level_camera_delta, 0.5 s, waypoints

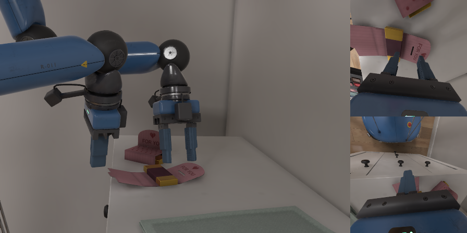R -145 224 706, -11 96 24, -39 -26 88, 0. L 20 229 772, 11 97 -24, 91 0 41, 49. Camera 275, 1 18 98, 100 -5 0

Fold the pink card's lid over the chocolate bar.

R501528501500500500501 L584508533500501500501
